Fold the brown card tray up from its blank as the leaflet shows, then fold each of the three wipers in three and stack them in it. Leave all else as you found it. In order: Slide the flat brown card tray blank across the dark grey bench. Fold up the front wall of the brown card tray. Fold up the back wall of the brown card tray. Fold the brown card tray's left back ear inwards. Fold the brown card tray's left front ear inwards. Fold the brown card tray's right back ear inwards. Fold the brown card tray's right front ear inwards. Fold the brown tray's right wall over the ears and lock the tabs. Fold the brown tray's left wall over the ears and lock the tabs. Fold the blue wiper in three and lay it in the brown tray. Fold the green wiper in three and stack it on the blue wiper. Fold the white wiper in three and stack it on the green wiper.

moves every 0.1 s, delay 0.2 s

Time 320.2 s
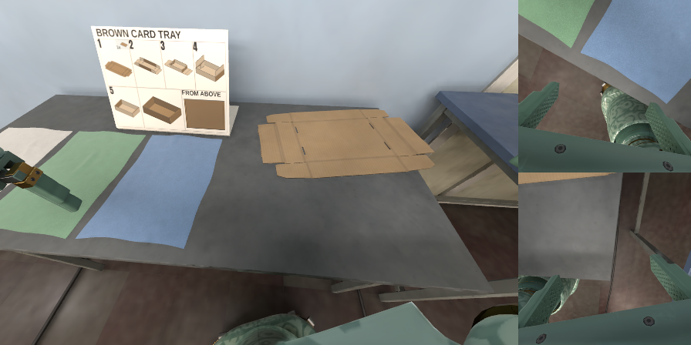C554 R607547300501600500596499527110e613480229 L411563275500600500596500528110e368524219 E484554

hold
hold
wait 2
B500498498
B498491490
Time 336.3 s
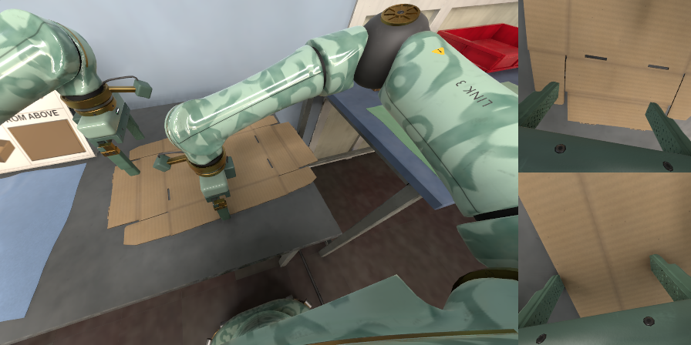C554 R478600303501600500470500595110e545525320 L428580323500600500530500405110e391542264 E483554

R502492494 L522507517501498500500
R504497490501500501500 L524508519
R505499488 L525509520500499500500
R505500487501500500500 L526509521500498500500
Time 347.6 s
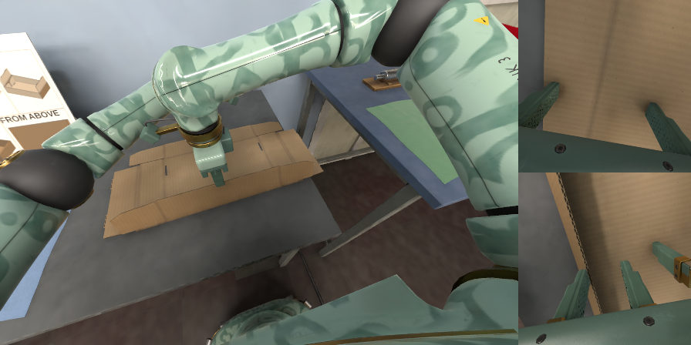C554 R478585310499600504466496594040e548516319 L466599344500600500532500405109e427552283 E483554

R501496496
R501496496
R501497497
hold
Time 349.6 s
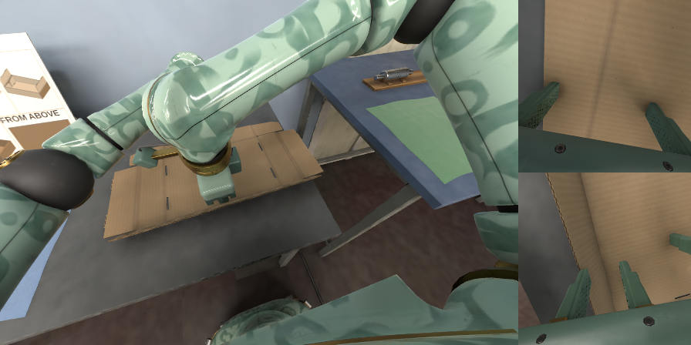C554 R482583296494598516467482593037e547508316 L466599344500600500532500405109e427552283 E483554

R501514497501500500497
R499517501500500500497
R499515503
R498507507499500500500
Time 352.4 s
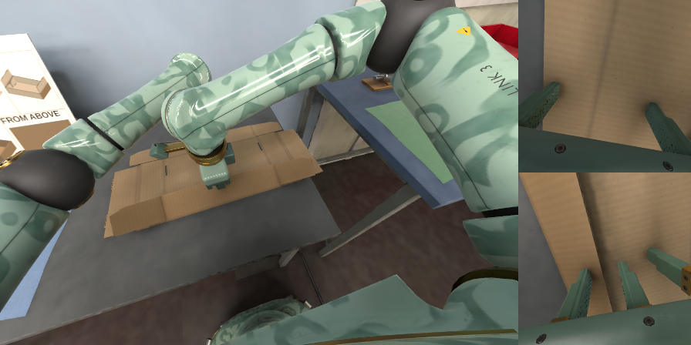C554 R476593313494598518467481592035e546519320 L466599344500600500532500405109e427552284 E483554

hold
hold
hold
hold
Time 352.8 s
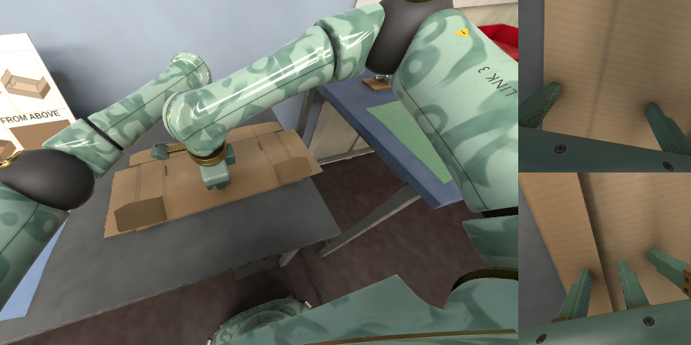C554 R476594313494598519467480592034e546520320 L466599344500600500532500405109e427552283 E483554

hold
hold
hold
hold
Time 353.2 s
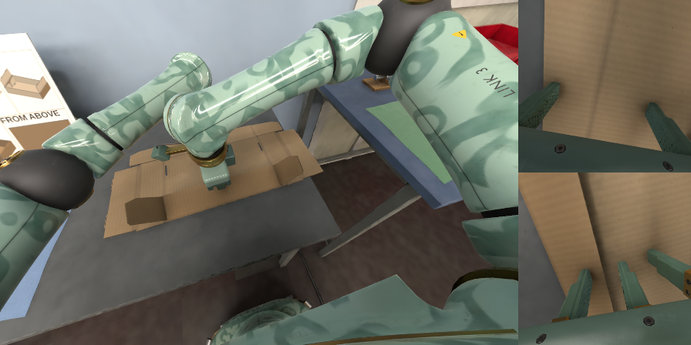C554 R476595313494598519467480592034e546520320 L466599344500600500532500405109e427552283 E483554

hold
R500500498
R500494496
R501491494
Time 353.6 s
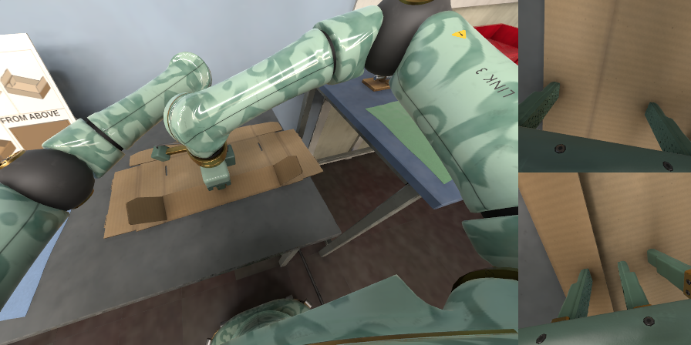C554 R476594313494598519467480592034e546519320 L466599344500600500532500405109e427552283 E483554

R502491492
R503492491
R503493490
R504495490
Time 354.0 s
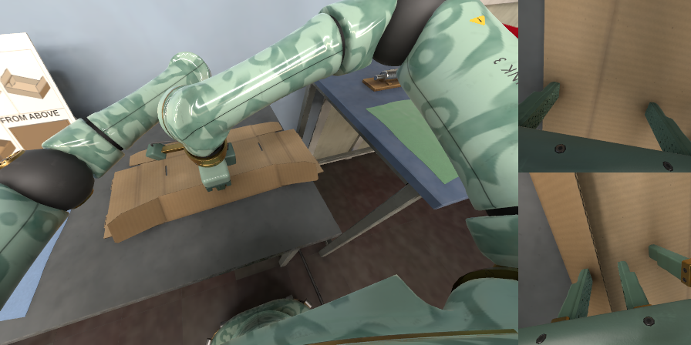C554 R477590309493598519467480592034e547515319 L466599344500600500532500405109e427552283 E483554

R504496489
R505497488
R505499488
R504501489
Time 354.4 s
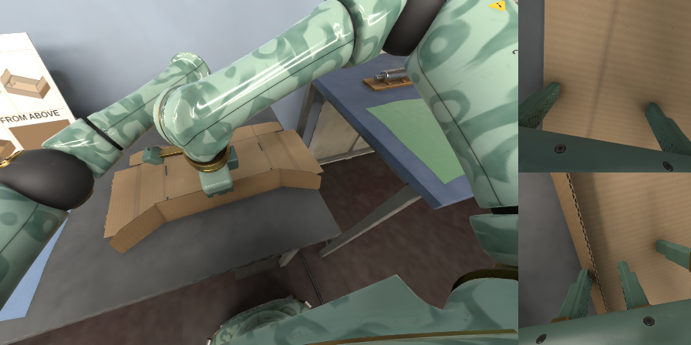C554 R479588304493598519467479592034e547512318 L466599344500600500532500405109e427552283 E483554

R503502490
R503502490
R503503491
hold
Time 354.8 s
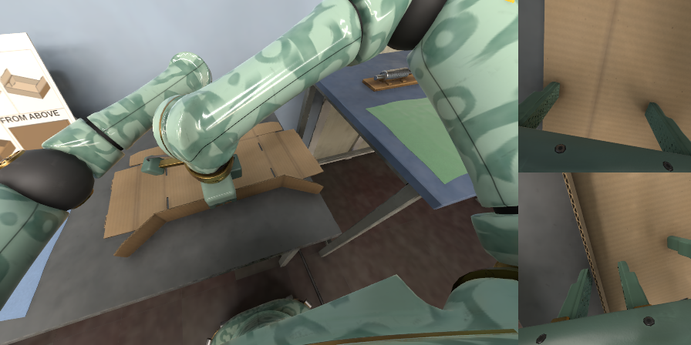C554 R481588299493598520467479592034e546511317 L466599344500600500532500405109e427552283 E483554

hold
R500501500
hold
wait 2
R500503502497500499520
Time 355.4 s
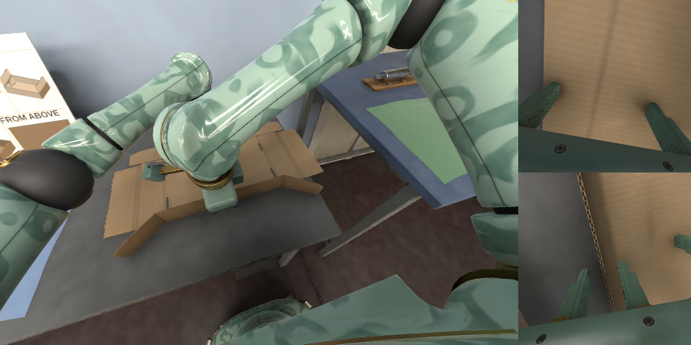C554 R481588298493598519467479592034e546511317 L466599344500600500532500405109e427552283 E483554

R499506503494500498539
R499507503492500497500
R499507503492500497528
R499507503493500498500
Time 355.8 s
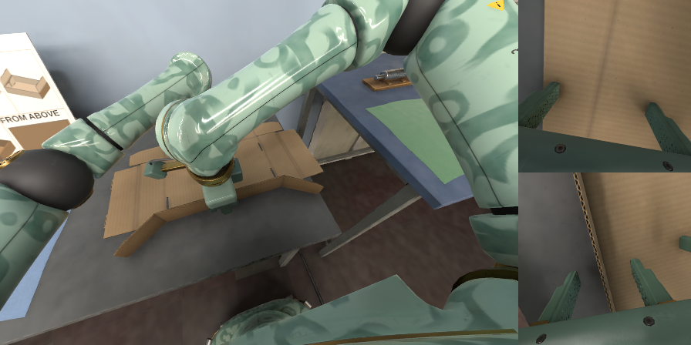C554 R481590299496599512467487594073e547514318 L466599344500600500532500405109e427552283 E483554

R499507503493500498518
R499507503492500497500
R499506503493500497500
R499507502496500499500
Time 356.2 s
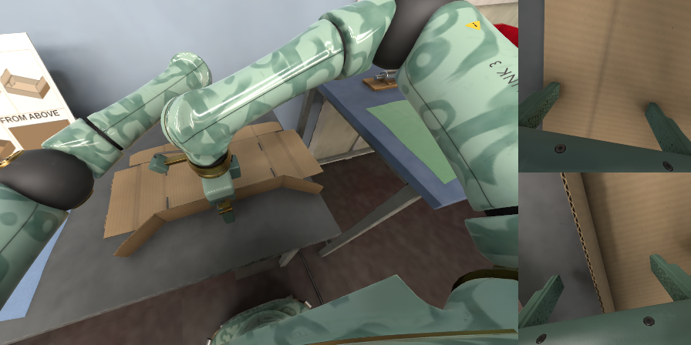C554 R481593300500600500467500594110e547519320 L466599344500600500532500405109e427552283 E483554

R499508501
R500509500
R500508500
R500508501 L500506499
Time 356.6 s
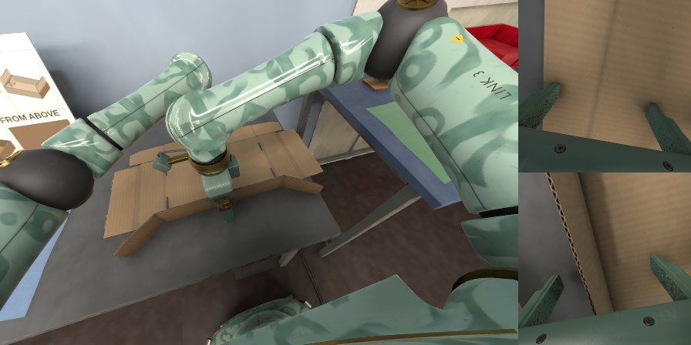C554 R481597300501600497467504594110e547522320 L466599344500600500532500405109e427552283 E483554

R500509501 L500501499
R500508500 L500497499
R500508499 L500493500
R500509500 L498493504499500500500
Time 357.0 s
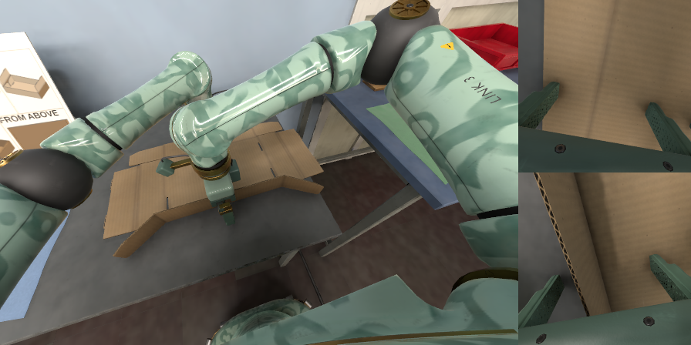C554 R481599300500600498467502594109e546523320 L466598343500600500532500405110e427551283 E483554

L497498507498500499500
L496501508497499499500
L496501508
L497500509498500500500
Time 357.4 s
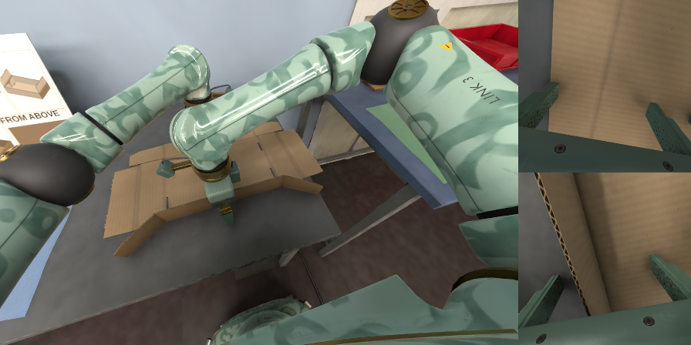C554 R480600300500600500467500594109e546524320 L465597346501600497532497405110e430549284 E483554

L496500508498500499500
hold
L499501502
hold
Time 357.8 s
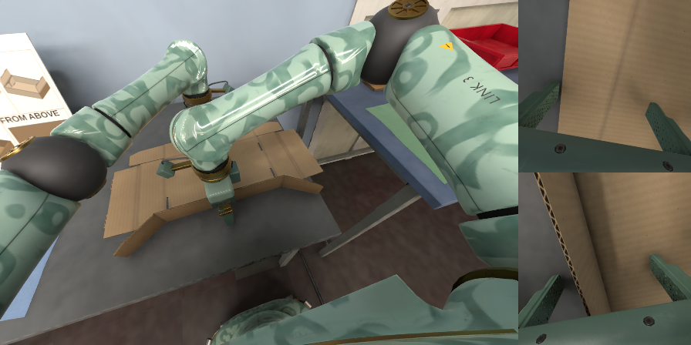C554 R480600300500600500467500594109e546523320 L463596349502600495533494406110e434548285 E483554

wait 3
L499501501
L498502501
hold
hold
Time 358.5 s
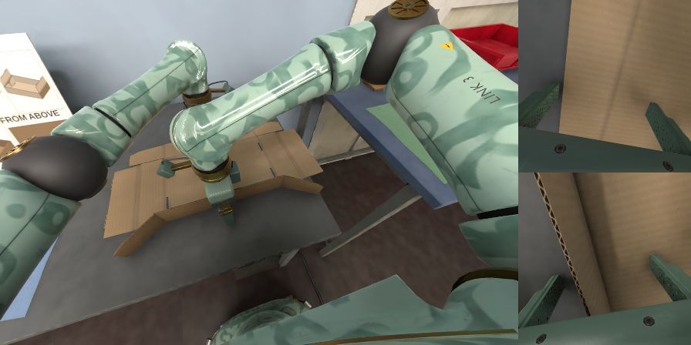C554 R480600300500600500467500594109e546523320 L463597349502600495533495406110e434548285 E483554

hold
L500503500
R500508499 L500504500499499500500
R500509499496499498500 L500505500
L500505500
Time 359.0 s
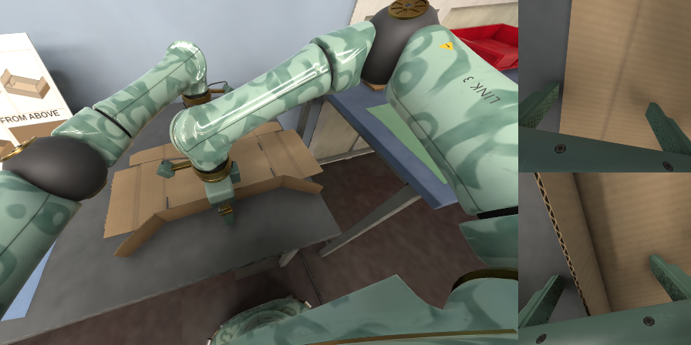C554 R480600300500600500467500594109e546523320 L463597349502600495533495406110e435548285 E483554

L500505500
L500505500
hold
hold
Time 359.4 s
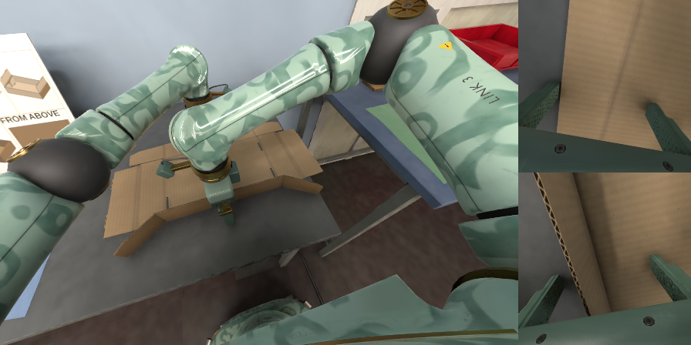C554 R480600301500600500467500594109e546523320 L463599349502600495534495406110e434549285 E483554

L500505499
L501504497
L501504496
L502504495
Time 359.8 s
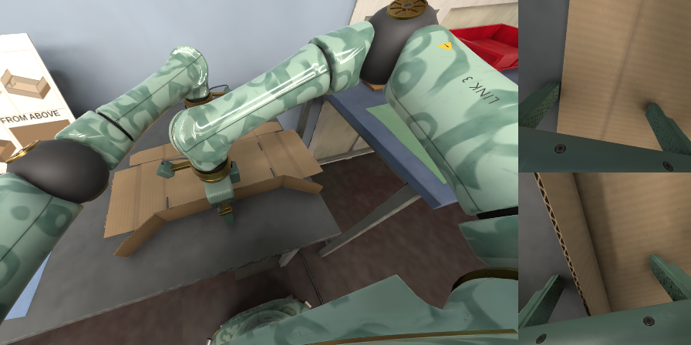C554 R480600300500600500467500594109e546523320 L463599349501600496534496406110e433549285 E483554

L502504495497500499500
L502504494
hold
hold
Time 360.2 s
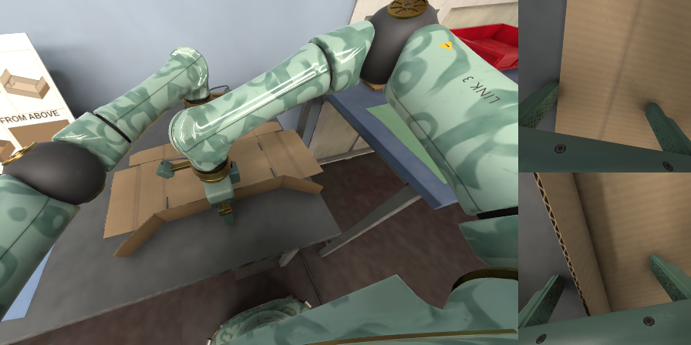C554 R480600300500600500467500594108e546523320 L464599348501600497534496406110e432550284 E483554

hold
L502503494
hold
L503501494
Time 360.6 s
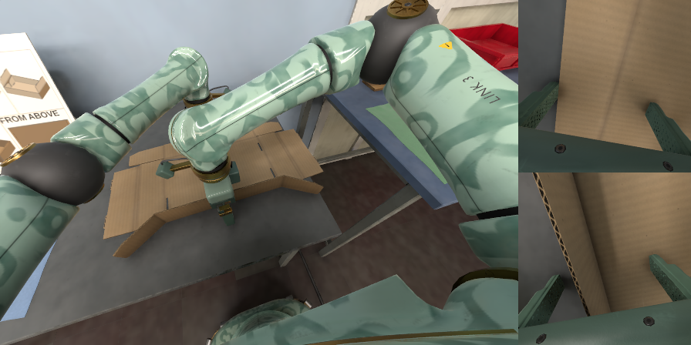C554 R480600300500600500467500594108e546523320 L464599348501600497534497406110e432550284 E483554

R500500499499500500500 L500500501500500500500
R500500500
hold
hold
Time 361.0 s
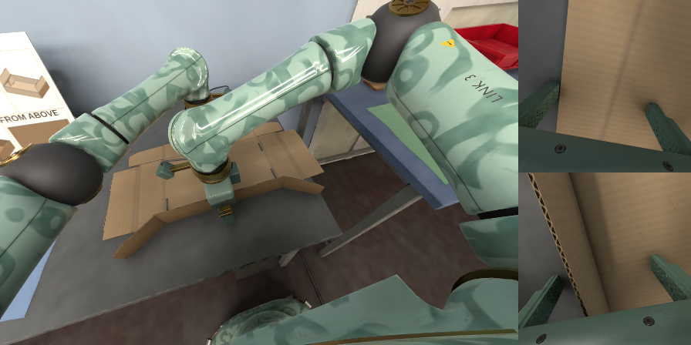C554 R481600300500600501467499594110e546523320 L464599348501600498534497406110e432550284 E483554

hold
R500502499 L500500499499500500500
R500503499
R500505499 L500501499499500499500
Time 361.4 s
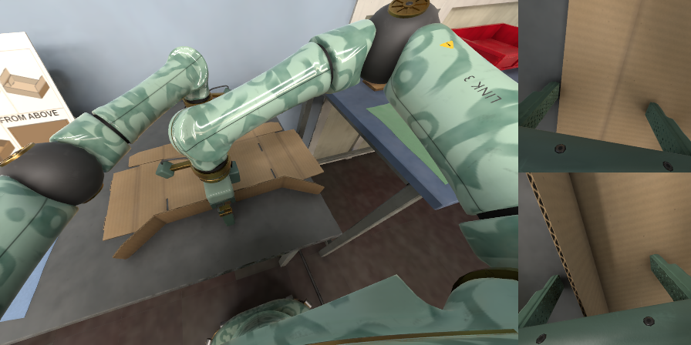C554 R480600300500600500467500594110e546523320 L464599348501600496534496406110e432550284 E483554

R500507499 L500501500498500499500
R500508499
R500509499 L501502500
L502502499499500500500
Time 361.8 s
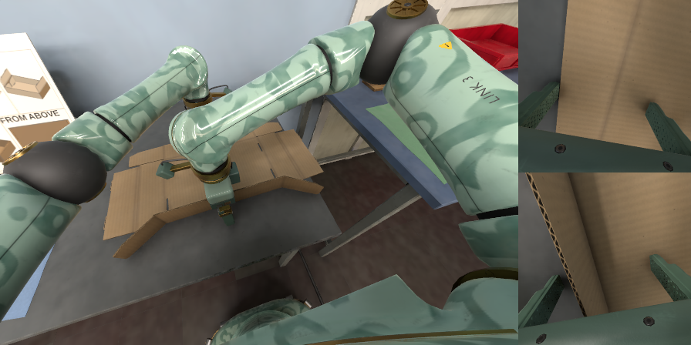C554 R480600301500600502467498594109e545523320 L464599348502600495534495406110e433549285 E483554

L502503497
L503503496
L503503495
hold
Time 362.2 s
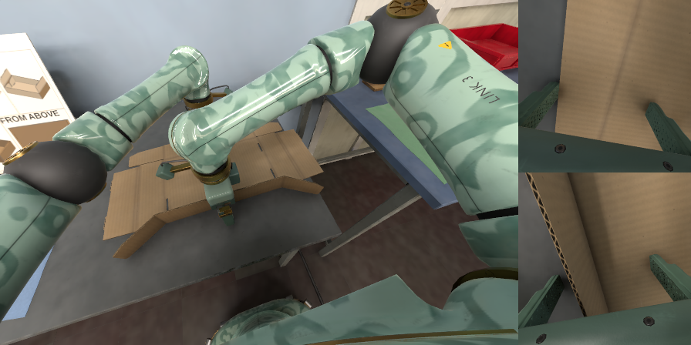C554 R480600300500600502467498594109e545523320 L464599347501600496534496406110e433550285 E483554

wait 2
L503502496
L503501495
L503499495
L503497495
